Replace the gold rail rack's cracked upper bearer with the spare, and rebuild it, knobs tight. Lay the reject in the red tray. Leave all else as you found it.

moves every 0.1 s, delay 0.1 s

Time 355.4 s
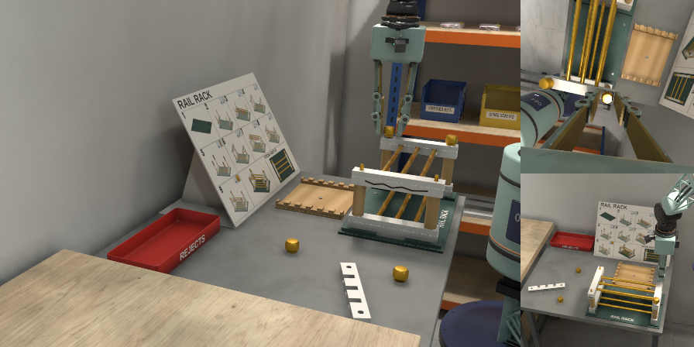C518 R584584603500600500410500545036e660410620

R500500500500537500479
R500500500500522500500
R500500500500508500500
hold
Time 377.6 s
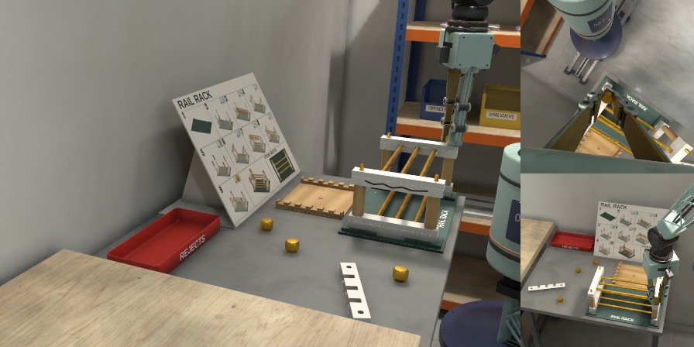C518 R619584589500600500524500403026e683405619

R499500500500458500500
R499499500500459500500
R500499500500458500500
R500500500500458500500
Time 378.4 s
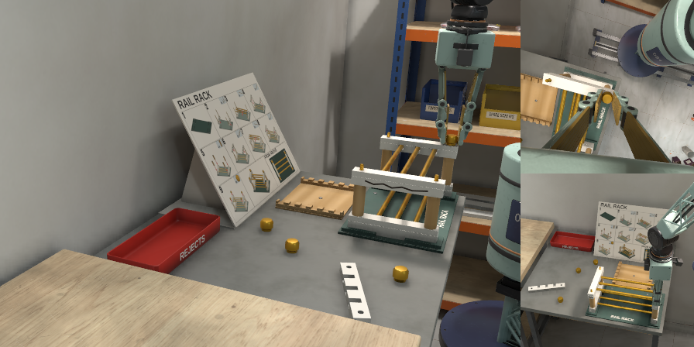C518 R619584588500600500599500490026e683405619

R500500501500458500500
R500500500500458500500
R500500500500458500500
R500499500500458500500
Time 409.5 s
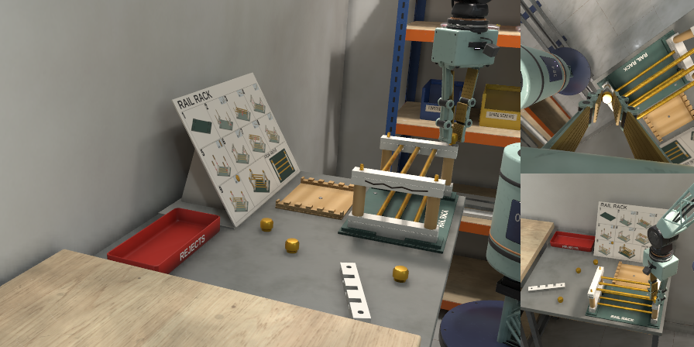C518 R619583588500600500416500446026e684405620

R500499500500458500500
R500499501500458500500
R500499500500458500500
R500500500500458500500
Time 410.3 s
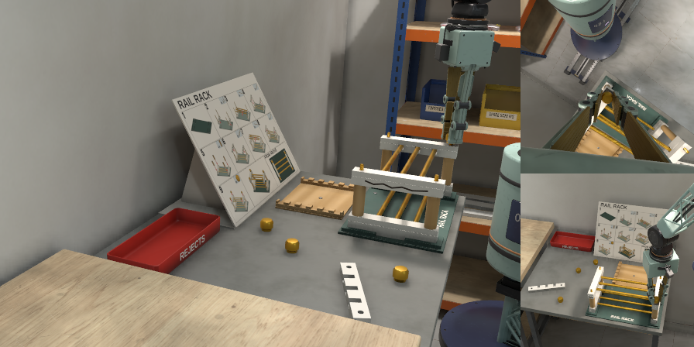C518 R619583588500600500524500403026e684405620

R500499500500458500500
R500499500500458500500
R500500500500458500500
R500500500500458500500
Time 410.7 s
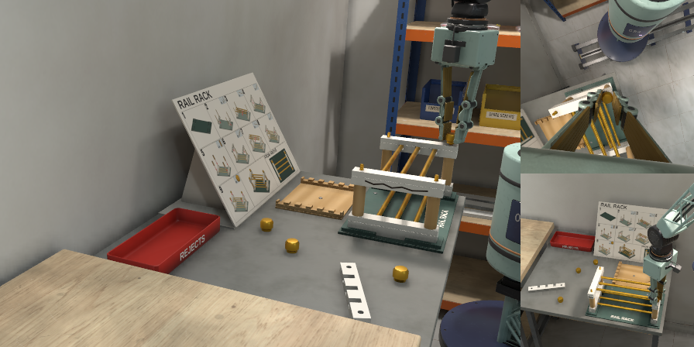C518 R619583589500600500576500435026e684405620

R500499500500458500500
R500499500500458500500
R500499500500458500500
R500500500500458500500
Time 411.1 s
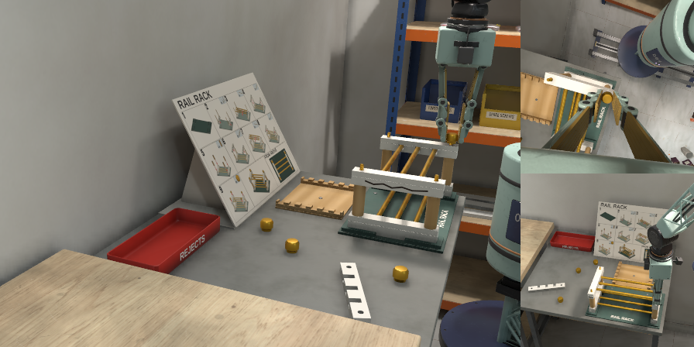C518 R619583589500600500600500491026e684405620

R500499500500458500500
R500499500500458500500
R500499500500458500500
R500500500500458500500
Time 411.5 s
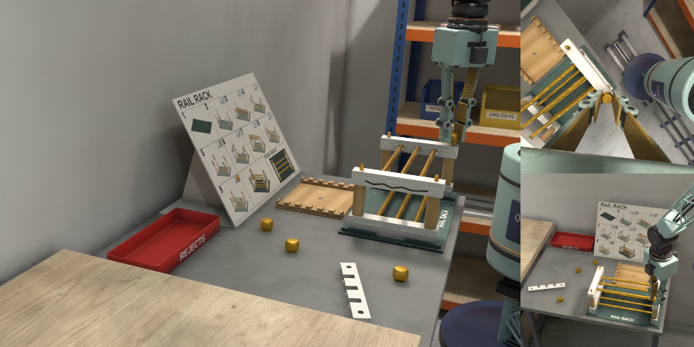C518 R619583588500600500586500550026e684405620

R500499500500458500500
R500499500500458500500
R500499500500458500500
R499500500500458500500
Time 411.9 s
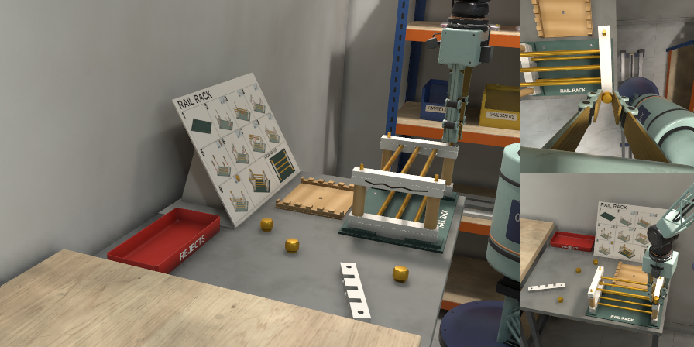C518 R619583588500600500541500591026e684405620

R500498500500463500500
R500496500500479500500
R500495501500493500500
R500497500
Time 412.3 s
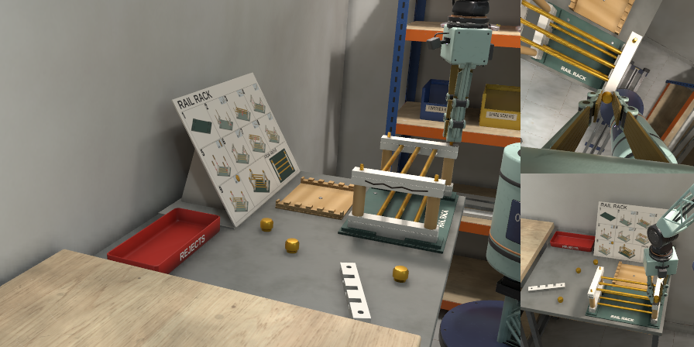C518 R619581589500600500508500600026e686405620

R500499500
hold
hold
R499491500500502500500
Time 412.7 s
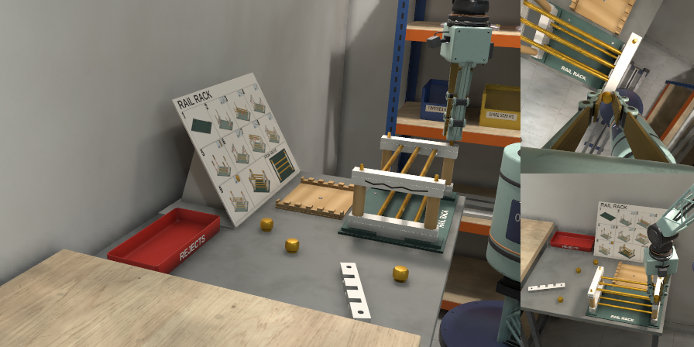C518 R619581589500600500508500600026e686405620

R496482498500504500500
R485476491500510500500
R470477483500516500500
R458483476500522499500
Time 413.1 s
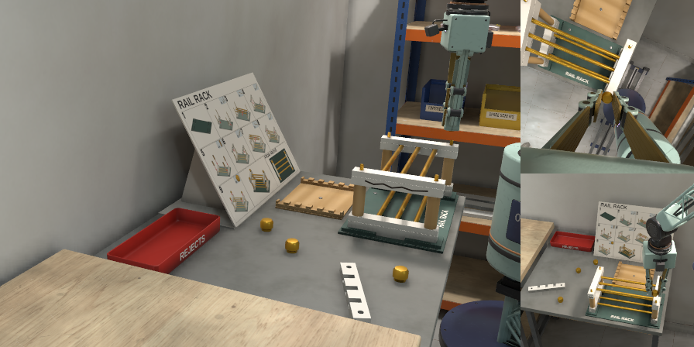C518 R613572585499600500522500598026e688404621

R452489473500525500500
R450495471500529500500
R449497471499531501500
R448501471499533502500
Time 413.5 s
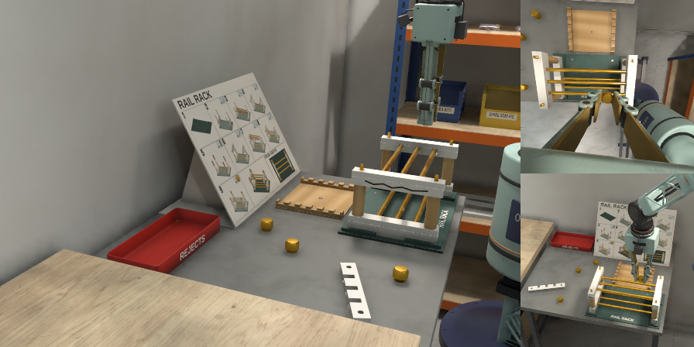C518 R596569574502600502554498584026e676407615

R449503471499534503500
R449507471499536503500
R449508471499537503500
R449511471499537502500
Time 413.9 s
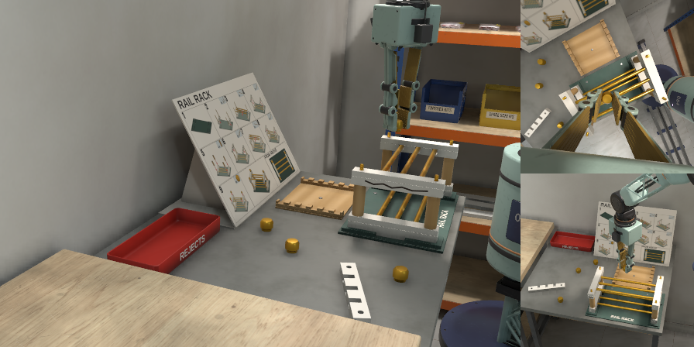C518 R573571560502600501591498542026e655414603

R450513471499537502500
R451517472499537503500
R452519472499537503500
R453522473499536503500
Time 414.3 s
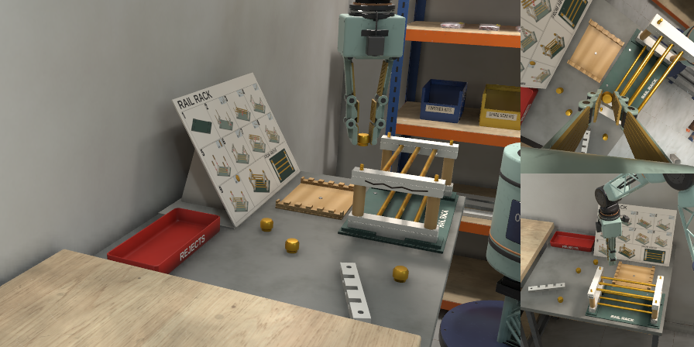C518 R556576548502600501600498496026e641421595

R453525473499536503500
R455530475499534503500
R458535477499533503500
R463541479499531503500
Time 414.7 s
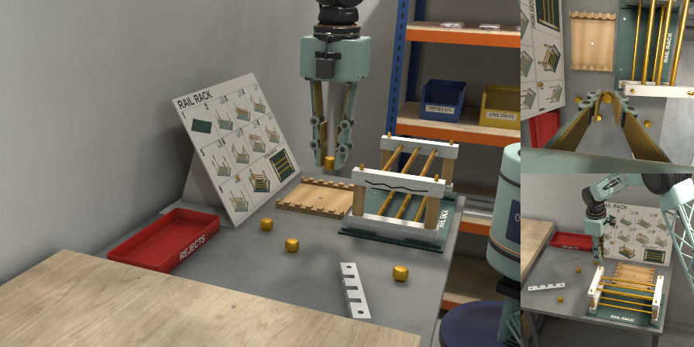C518 R536588536502600502582499443026e620437582

R468545482499529502500
R476549486499526503500
R483551490499522503500
R492544495499515503500
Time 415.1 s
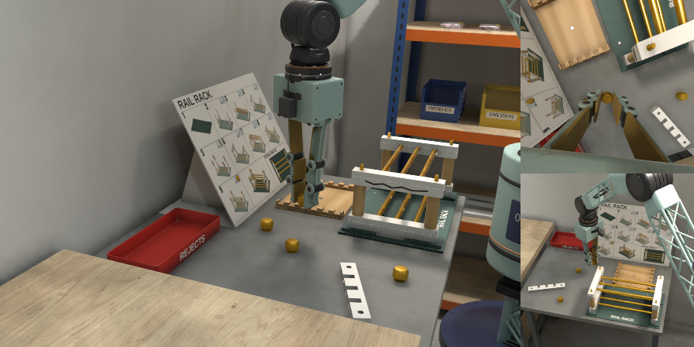C518 R526608529502600501555500417026e606452574

R497534498499508502500
R500522500
R500514500
R500506501
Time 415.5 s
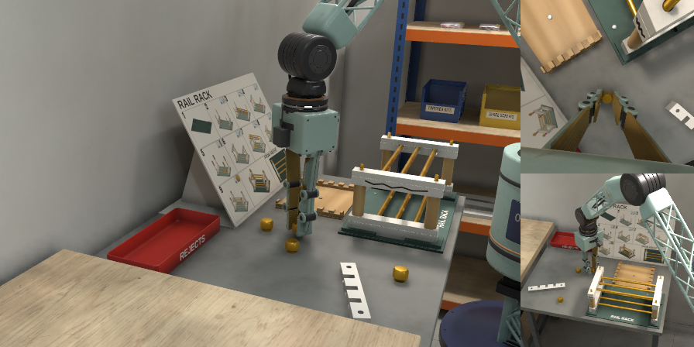C518 R525619528500600501549500413026e602456572

R500502500
hold
hold
R500500500500500500515
hold
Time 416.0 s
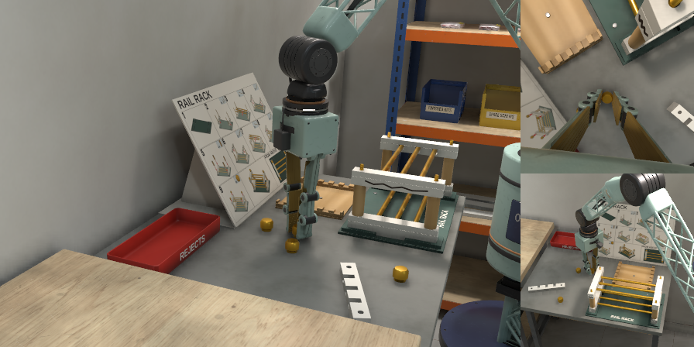C518 R525619528500600500549500413026e602456572

hold
hold
hold
hold
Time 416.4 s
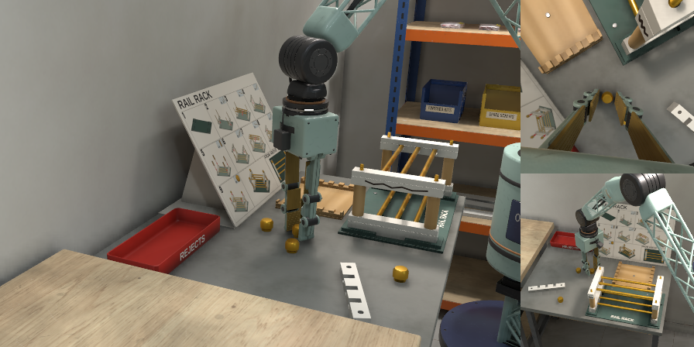C518 R525619528500600500549500413042e602456572

R500499500
R500492500
R500484500
R500476500500502500503
R501471500500504500500
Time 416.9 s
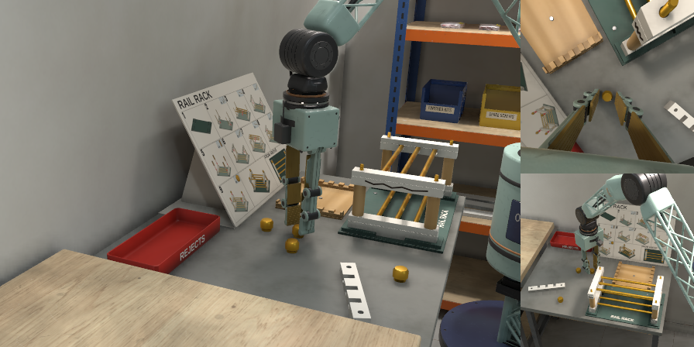C518 R525613528500600500548500412042e604453573

R505463500500508500500
R511456499500513500500
R520453499500518500500
R527455499500520499500
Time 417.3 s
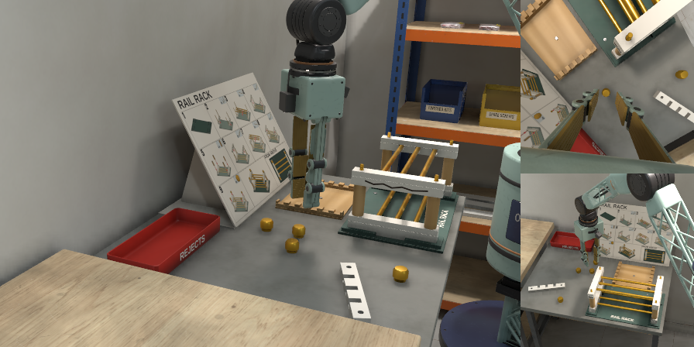C518 R529596529499600500532500405045e614443577

R535459498500522499500
R540464497500523499500
R546471497501523498500
R549477498501523498500
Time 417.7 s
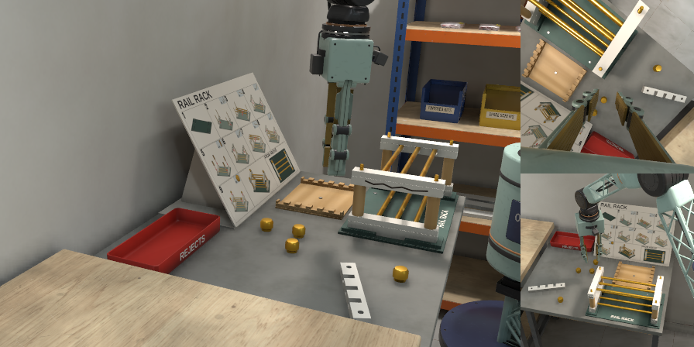C518 R545581529498600499500499400045e630431582

R552484497500522498500
R552490498500521498500
R548500498500518497500
R542508498501514497500
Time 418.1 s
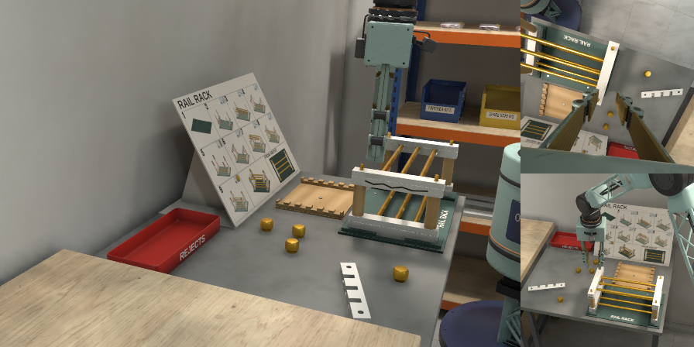C518 R567576529498600499470499405045e645422586

R527514499500509497500
R513515499500504498500
R503510500500501498500
hold
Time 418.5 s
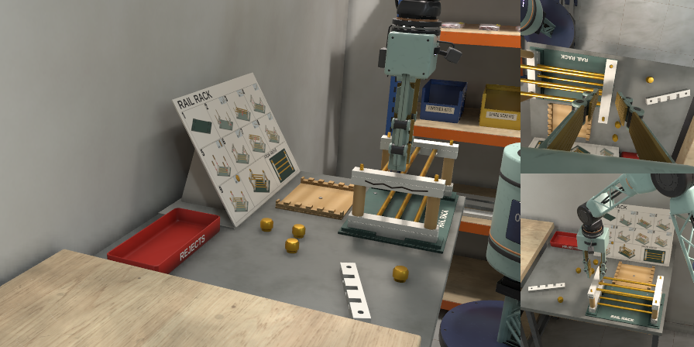C518 R574581529499600500462500408045e647422585

hold
hold
R500508501
R500515501
